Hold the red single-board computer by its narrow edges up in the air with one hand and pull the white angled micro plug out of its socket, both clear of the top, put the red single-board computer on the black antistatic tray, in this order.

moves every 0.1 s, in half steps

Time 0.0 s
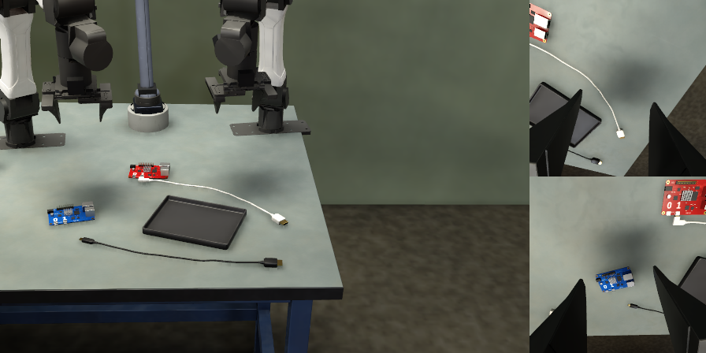C529 R415646558500600502597500524075 L492645576499600501598501521075

R500500500500500500469 L500500500500500500494
R507500500502498492500 L487508490495516501500
R518498501507496481500 L467518478487542506500
R528498500511494469500 L441532470479570511500
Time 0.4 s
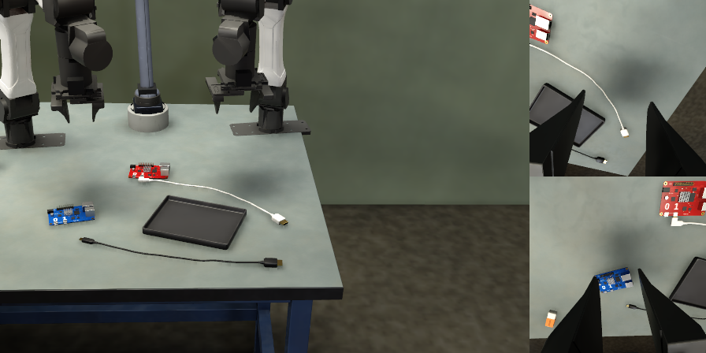C529 R416646558502600503597497524044 L490646575498600499599502514069

R531496499513494461500 L418544470477594512500
R532496498516494458500 L401556474477610515500
R532494498516494454500 L394560479477620515500
R532490498516494449500 L393566481477626515500
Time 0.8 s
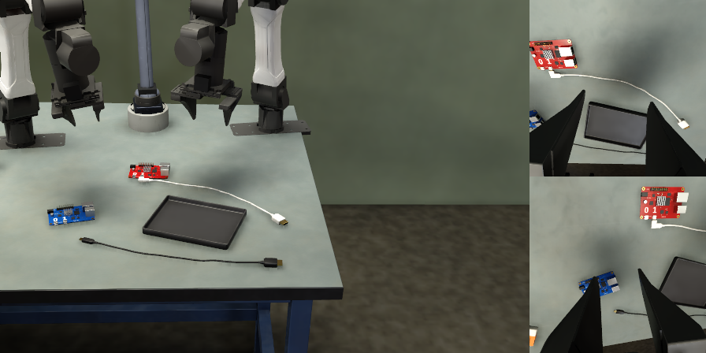C529 R419646557518598511595480523044 L476652574491599491594506465069

R532490498515496446500 L396568483478628513500
R529488498515498446500 L401570486478630513500
R527486497515498446500 L408570487478630513500
R524486498513498450500 L417570491481624512500
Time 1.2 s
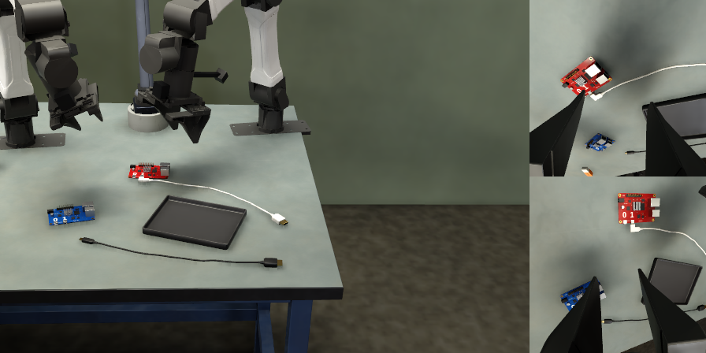C529 R422646556538591519589459519044 L463660574481598491558504419069

R524488498511498453500 L429566495482616510500
R521492501510498459500 L442562500485602510500
R518492501509498466500 L455558506489588507500
R513494501507498472500 L468552507491570507500
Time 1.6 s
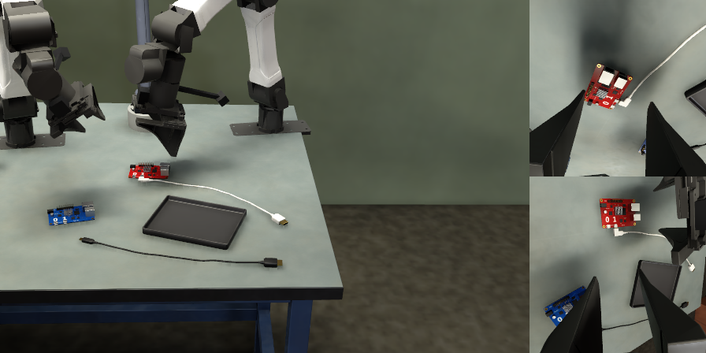C529 R423646556551582524582445515044 L456668575475597495517500401069

R508496498506500478500 L474544505494552506500
R505500499 L481538505497538505500
L486536508501526503500
L489532510
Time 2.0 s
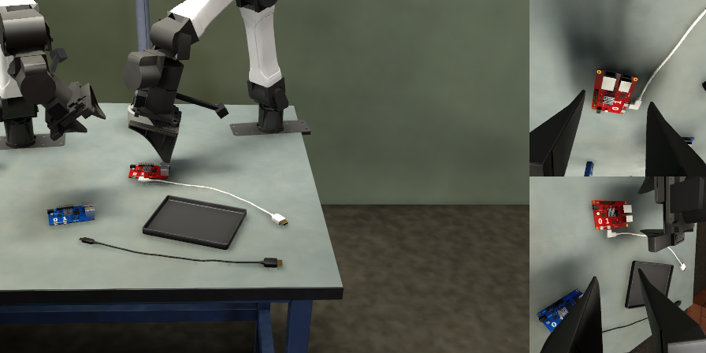C529 R424646556556579525579440514044 L454672575472596497500497400069

hold
hold
hold
L492518505503504499500
L485530503502500501500
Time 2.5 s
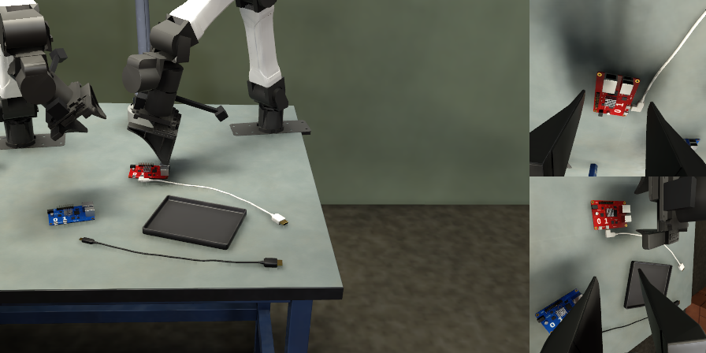C529 R424646556557579525578439514044 L454673576472596498498497400069

L478544498502498501500
L475554499502496501500
L478558501
L485554505503496499500
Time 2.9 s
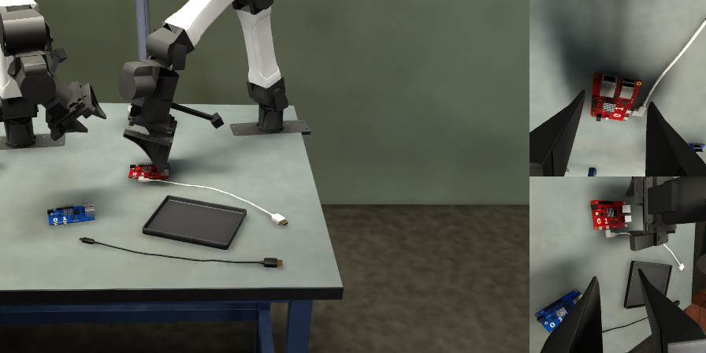C529 R424646556557579525578439514044 L451677575472596498498497400069

L489548507
L493540508504498498500
L496534507
L499528506
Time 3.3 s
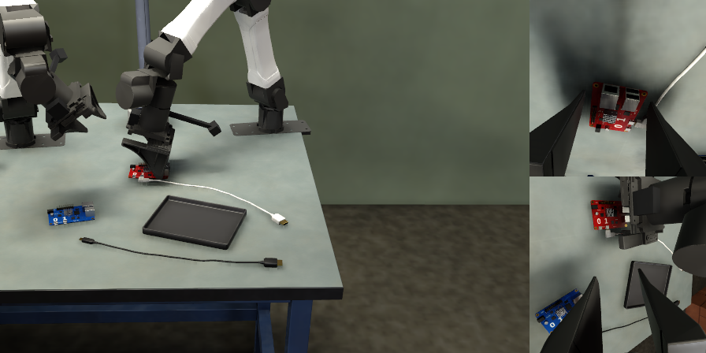C529 R424646556557579525578439514044 L450682576472596499499498400069

hold
hold
L500518507502500497460
L500518507502500497460
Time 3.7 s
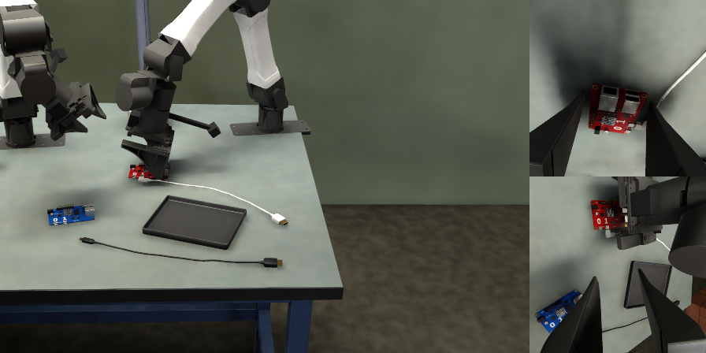C529 R424646556557579525578439514044 L450682576472596498499498400067

L500518507502500497460
L502518508504500498490
L504516509504500498490
L505500512505502499490
R507500500502500489500 L508482514509504501500
R537490492503500467500 L509458512510506511500
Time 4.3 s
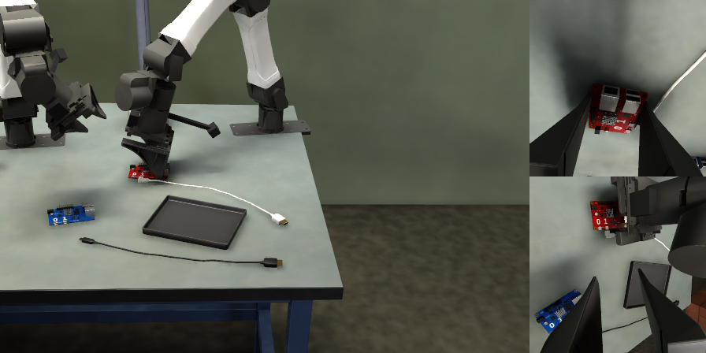C529 R424646556557578525578438514044 L450682576472596499499498400055

R569482485507500441500 L511434509510508522500
R585484485512500428500 L513408501506508536500
R587496491519500425500 L512388488499506548500
R579508500524498435500 L513390487497506552500
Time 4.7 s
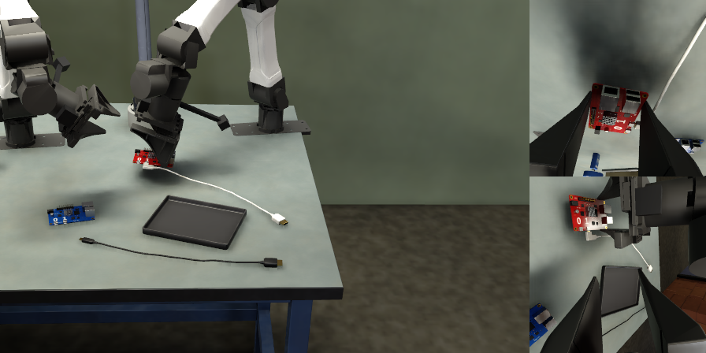C529 R434645555576559529559420510044 L453672574460591501499501400055

R567516509525498445500 L516404493499506548500
R554516511523498458500 L517426499503506541500
R543514514519500467500 L518444501505506535500
R535510511514500476500 L514458504504506528500
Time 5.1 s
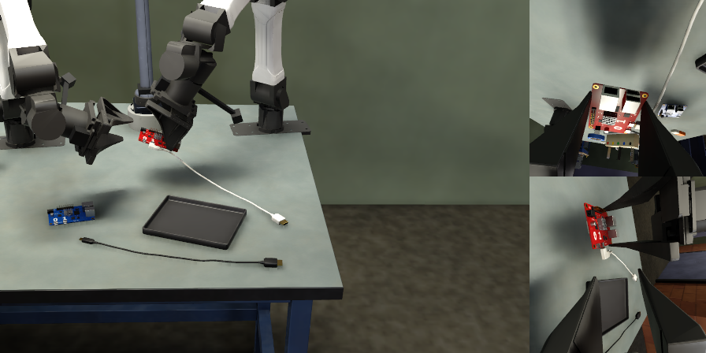C529 R440648557584542534544410502044 L457662571444583500500499400055

R531510511 L510466503501504522500
R525510513509498489500 L503474506
R520508517 L499480509500504512500
R515506514
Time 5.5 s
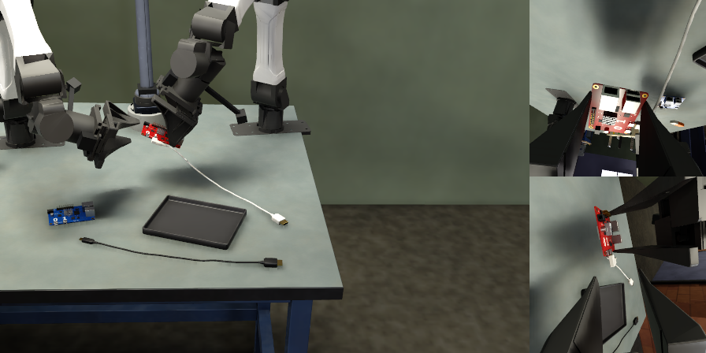C529 R443650559586537535540408500044 L458660571439579500499500400055

R510504511506498497500 L498488511500504507500
hold
L499490509
R506502506
R514512499506498494500
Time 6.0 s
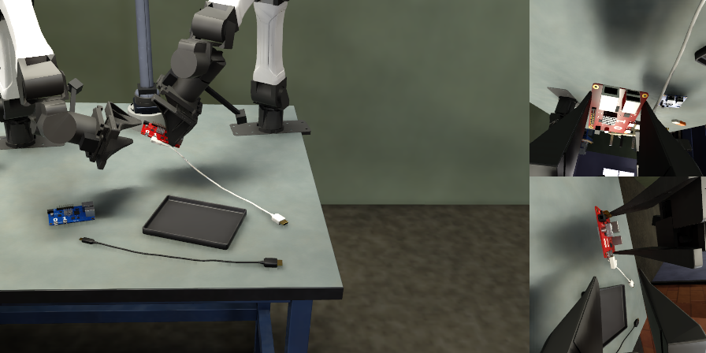C529 R444650559586537535540408500044 L458659571439579501499500400055

R526526495507498492500
R535536500510498492500
R540542507511496493500
R540540514509498496500
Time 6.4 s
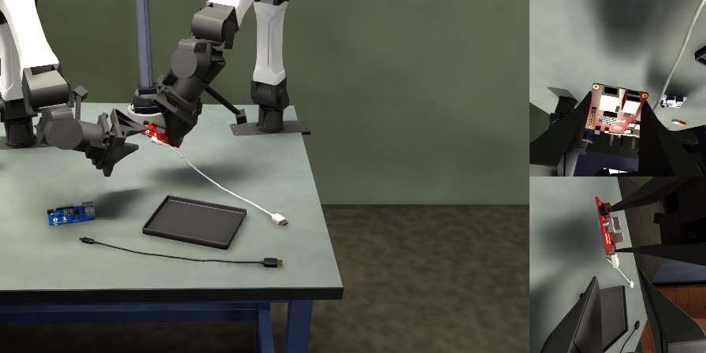C529 R447654559586535537538407498044 L458659571439579501498500400055

R540532512505498499500
R535524511503500499500
R531522511
R523522512503500502500
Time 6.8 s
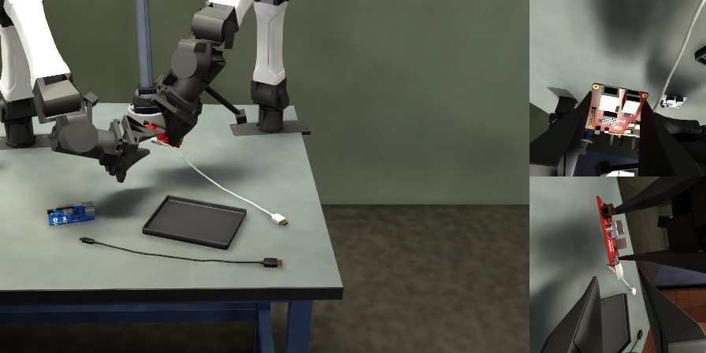C529 R452657561586533538536407498044 L458659571439579501498500400055

R516522512
R512520507
hold
hold
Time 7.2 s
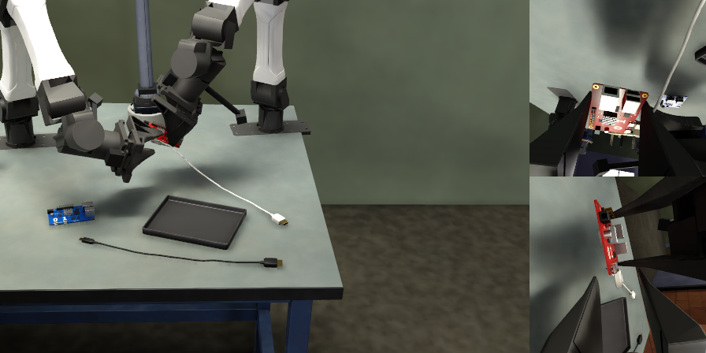C529 R454657562586532539536407498044 L458659571439579501498500400055

hold
R503518502503502506460
R502518504503502506460
R502518504503502506469
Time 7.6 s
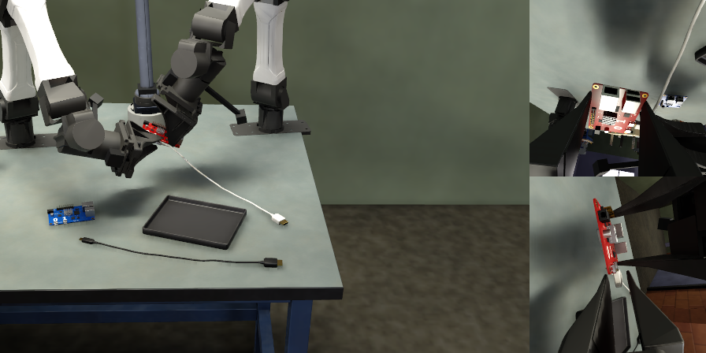C529 R454657562586532539536407498010 L458659571439579501498500400055

hold
R502518501501502505500 L501492510502502504500
R500512488496504502500 L499498525509502501500
R501508475488506500500 L500506544519504500500
R502508462484510500500 L501510568529506498500
R505510452477512500500 L506512587537506496500
R506512443474516501500 L509512603544508496500
R505512433469518501500 L511512616551508496500
R506512427468520500500 L512512625556508496500
R506512422465520500500 L514512634559510495500
R507512418465522500500 L514512641563510495500
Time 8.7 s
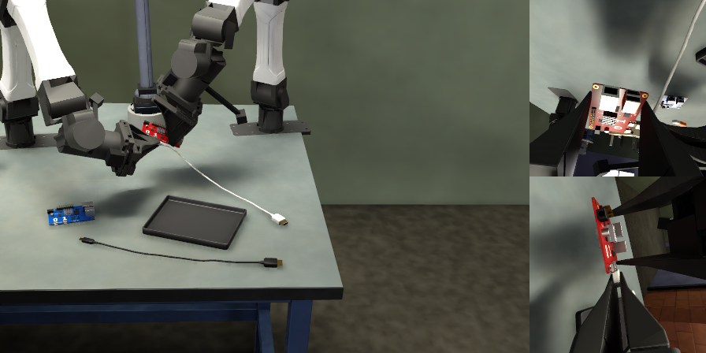C529 R454657561587533537536407498006 L458660573439579503497502400055

R507512414463522499500 L516510646566510495500
L516510646
hold
hold
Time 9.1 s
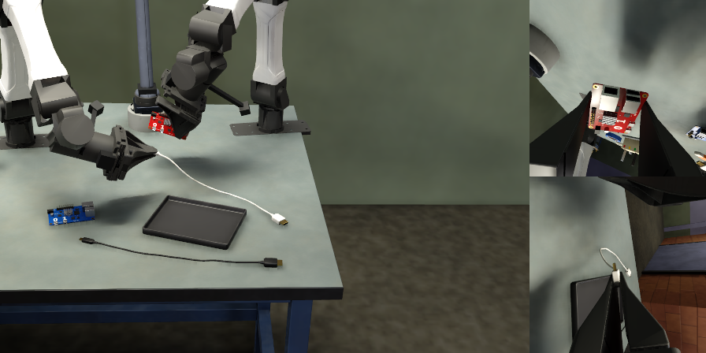C529 R454658552590536526536407506006 L460661588442578524494525403055

R508504479488504500500 L501496533
hold
R504508489489502503500 L501498514507500500500
R490534508484494516500 L514500499501504494500
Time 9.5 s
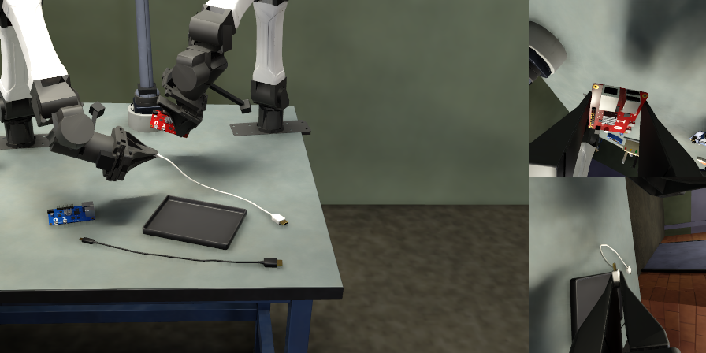C529 R454659552589538524537407507006 L460661589442578526494528404055

R474566529479488532500 L528502477496508484500
R464586546477480542500 L539504437487510478500
R463594559479476548500 L547504393480510474500
R464592560481474547500 L553510355475506471500
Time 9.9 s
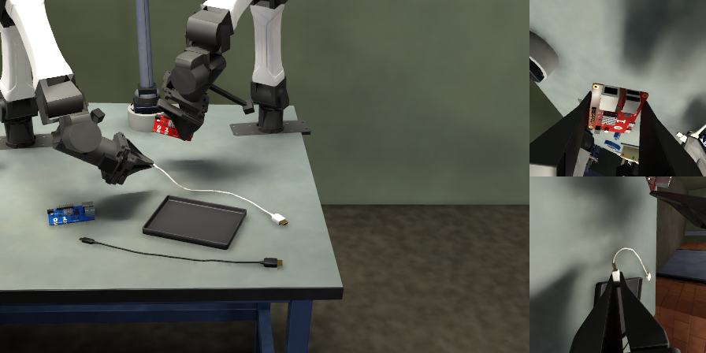C529 R451668557581553527549415518006 L464661581449582524493524403055

R468586553482474545500 L559516333473504470500
R474578545486476540500 L561526322474504469500
R480570534489480535500 L563536319473504468500
R488554523491484527500 L562544321473504468500
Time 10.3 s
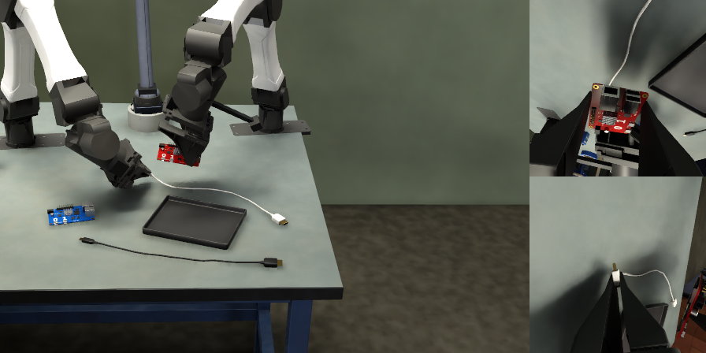C529 R448678565567567532560425528006 L470664554459590512496511401055

R495538513492488518500 L557550329472502469500
L549552357476502474500
L540550389481504477500
R498514499 L531548412484504484500
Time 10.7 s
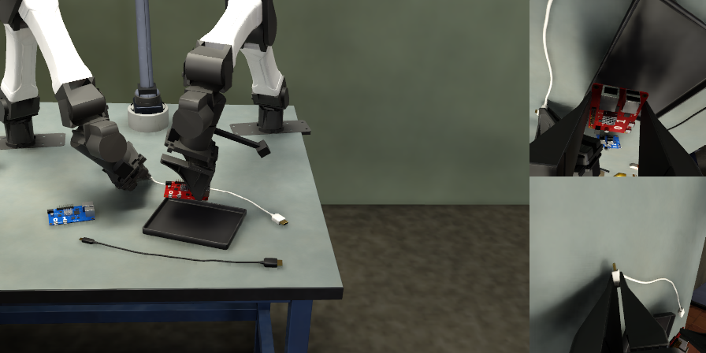C529 R448680566564570532562429532006 L476671534469595502497501400055

L523548425487502490500
L518552438
L517556452493500496500
L515554467
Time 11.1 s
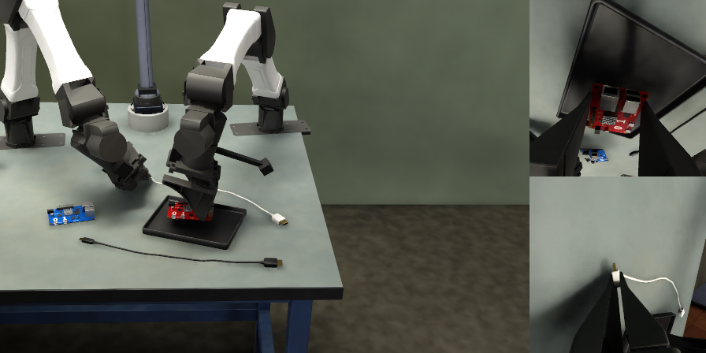C529 R448680566564570532562429532006 L478678527471596499497498400055

L512546477498502496500
L508540486499502497500
L508538495502502497500
L509530501
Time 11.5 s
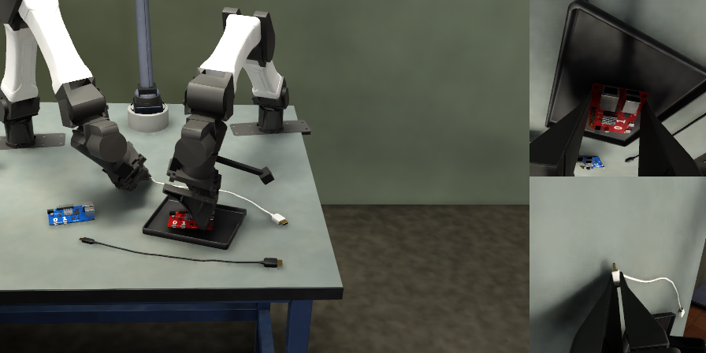C529 R448680566564570532562429532006 L478681525471596498497497400055

L510522503
L510516503
hold
hold
R500500500500500500500
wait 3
R500500500500500500511 L508516502504500498513
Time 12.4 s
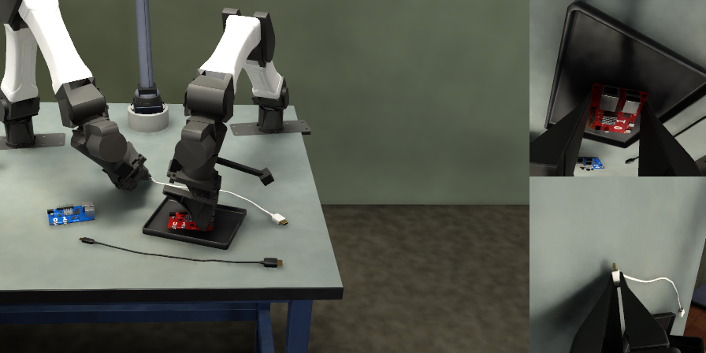C529 R448680566564570532562429532010 L478681525472596498496497400055

hold
hold
hold
R495498497499498502500 L510504503
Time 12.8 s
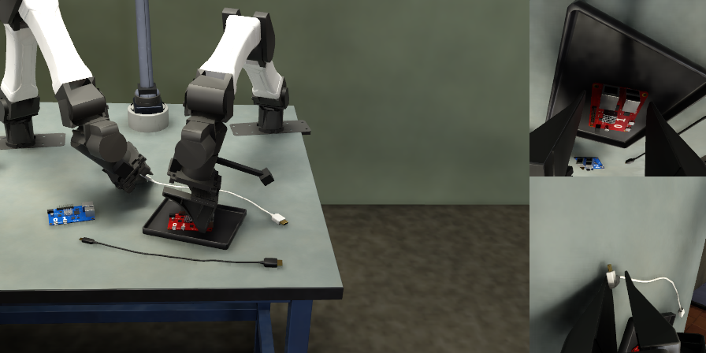C529 R448680566564570532562429532017 L478681525472596498497497400068

R479490488499496506500 L511478502
R460474477 L511446504
R441446465 L510408506
R430424457 L512386519
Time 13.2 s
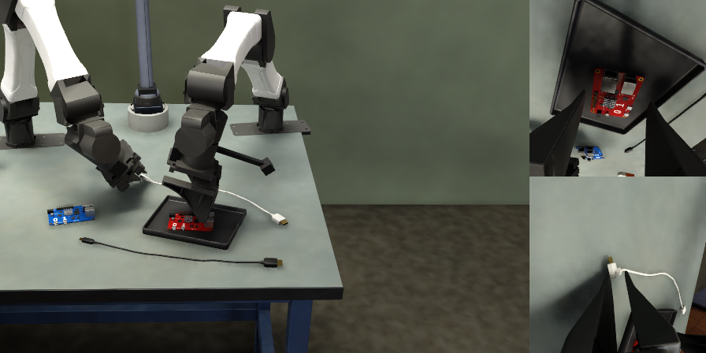C529 R443677562562571533564430531017 L478673524471596497497495400068

R428406464 L519386546
R441402479 L524400565
R459422494 L522422562
R474450508 L517440542
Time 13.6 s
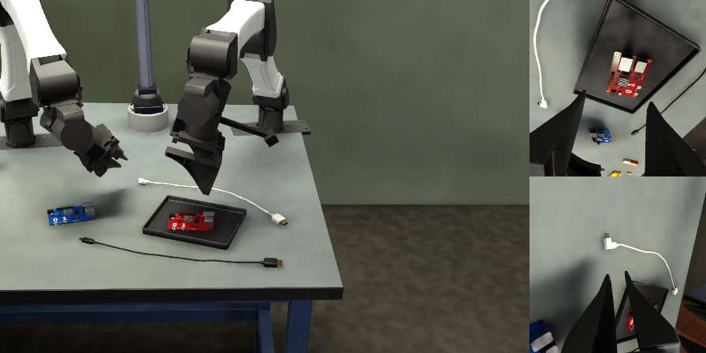C529 R436666557562572531564431533017 L480661530472596498497497400068

hold
R491484511
hold
L508496510
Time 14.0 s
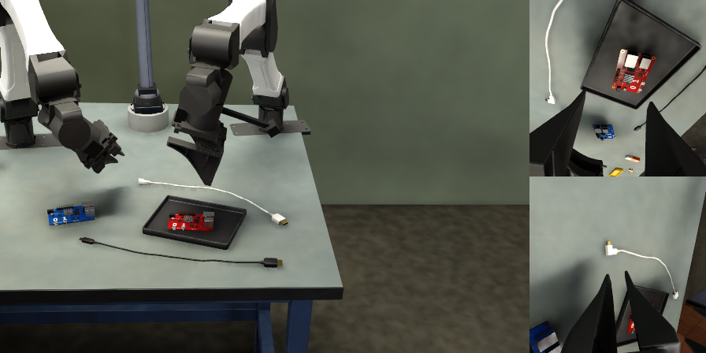C529 R434665559560572533565431532017 L480659531472596499497498400068

hold
hold
hold
hold
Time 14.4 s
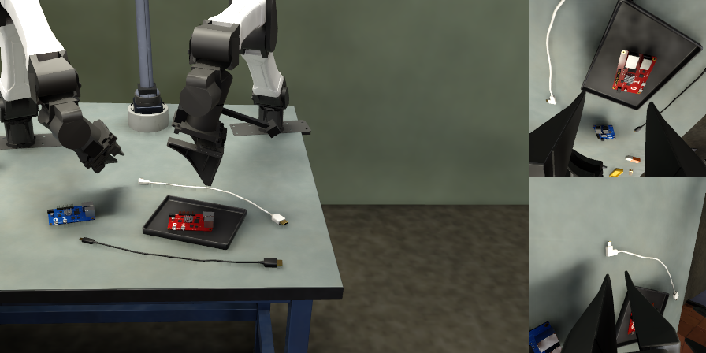C529 R434665559560572534565431532017 L480659532472596499497498400068

hold
hold
hold
hold
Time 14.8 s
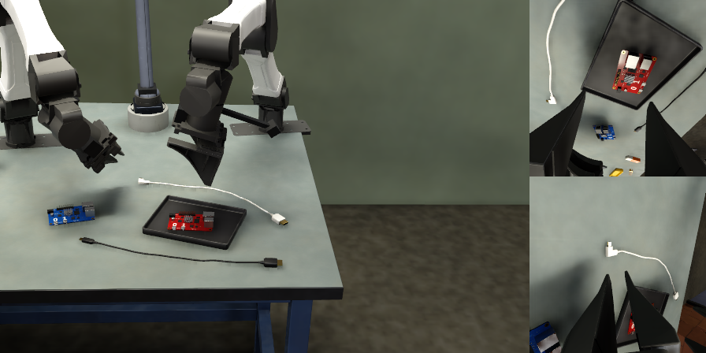C529 R434665559560572534565431532017 L480659532472596499497498400068

hold
hold
hold
hold
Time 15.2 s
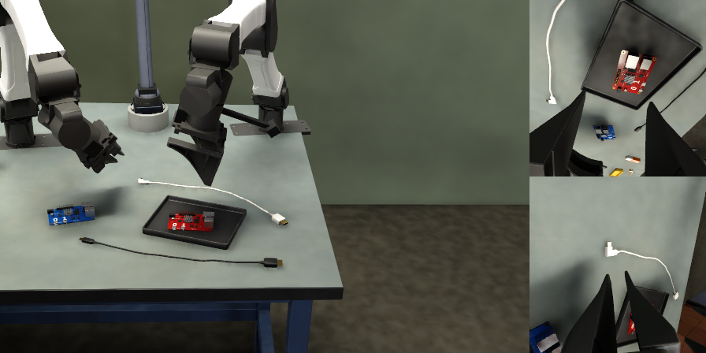C529 R434665559560572534565431532017 L480659532472596499497498400068

hold
hold
hold
hold
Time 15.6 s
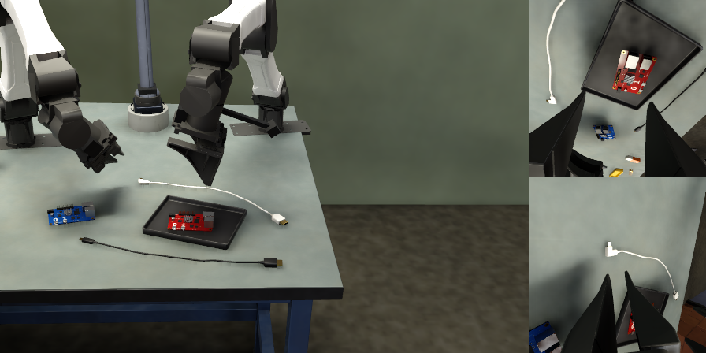C529 R434665559560572534565431532017 L480659532472596499497498400068

hold
hold
hold
hold
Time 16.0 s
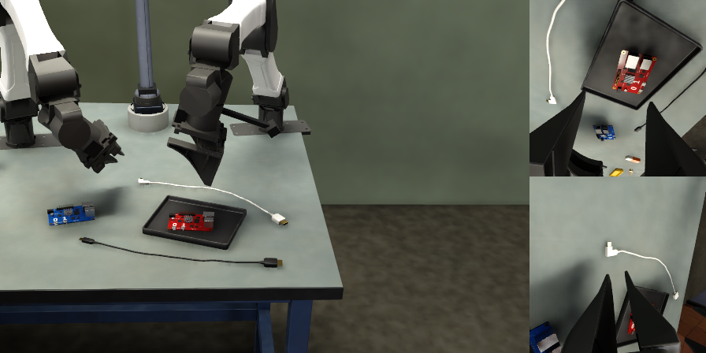C529 R434665559560572534565431532017 L480659532472596499497498400068

done
